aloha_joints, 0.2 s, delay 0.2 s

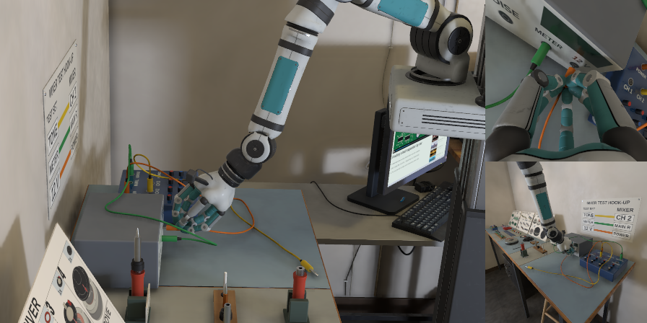R joints -39 59 102 44 -25 87, 609 347 57, 64 14 -76, -3 -98 -20, 8, tips 0 -12 145, 11 -4 144, 7 9 144, -6 11 145, -12 -6 145. Torso joints 838. Camera 243 1944 853, 13 -92 -36, -99 -16 5
[-0.675, 1.023, 1.773, 0.774, -0.430, 1.521, 0.05, 0.000, -0.012, 0.145, 0.011, -0.004, 0.144, 0.007, 0.009, 0.144, -0.006, 0.011, 0.145, -0.012, -0.006, 0.145, 0.838]

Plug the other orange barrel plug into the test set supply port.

[-0.673, 1.023, 1.764, 0.786, -0.423, 1.506, 0.00, 0.000, -0.010, 0.144, 0.009, -0.003, 0.143, 0.006, 0.007, 0.142, -0.005, 0.006, 0.142, -0.009, -0.003, 0.143, 0.838]
